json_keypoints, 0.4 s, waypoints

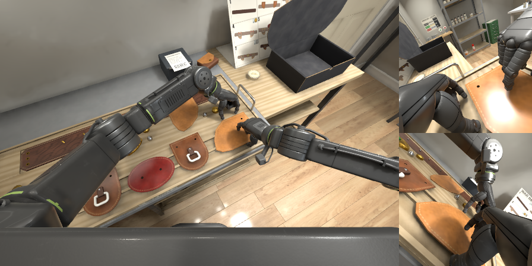R 433 -155 33, 20 12 -97, 85 48 23, 33, tips 13 8 104, 13 71 105, 5 37 62, -8 34 55, -17 32 50. L 535 -115 26, -27 -15 -95, -45 89 -2, 29, tips 13 -10 105, 13 -68 105, 5 -37 62, -8 -34 56, -18 -33 50. Base. Head 0 58. Camera 123 -2 552, 53 0 -85, 0 -100 0
{"right": {"points": [409.1, -168.5, 149.7, 410.2, -167.3, 26.8, 455.4, -142.0, 39.0], "thumb": [12.6, 7.9, 104.3], "index": [12.7, 70.8, 105.3], "middle": [5.4, 36.6, 62.1], "ring": [-8.3, 33.9, 55.1], "little": [-17.4, 32.4, 50.1]}, "left": {"points": [567.6, -96.5, 140.0, 524.2, -92.9, 25.4, 546.4, -136.9, 26.3], "thumb": [12.8, -10.4, 104.8], "index": [12.9, -67.8, 105.0], "middle": [5.4, -36.7, 62.3], "ring": [-8.3, -34.2, 55.8], "little": [-17.8, -33.0, 50.2]}, "base": [0.0, 0.0, 0.000], "head": [-0.002, 1.011]}

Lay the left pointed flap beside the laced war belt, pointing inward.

{"right": {"points": [415.6, -164.7, 149.6, 417.0, -163.4, 26.7, 461.6, -138.4, 38.8], "thumb": [12.6, 8.4, 104.2], "index": [12.7, 71.0, 105.2], "middle": [5.4, 35.8, 62.4], "ring": [-8.5, 34.0, 55.2], "little": [-17.2, 32.4, 50.1]}, "left": {"points": [561.4, -99.2, 139.8, 518.0, -95.6, 25.3, 540.3, -139.7, 26.1], "thumb": [12.7, -10.3, 104.7], "index": [12.9, -68.0, 105.0], "middle": [5.4, -36.7, 61.8], "ring": [-8.4, -34.2, 55.9], "little": [-17.6, -33.0, 50.2]}}
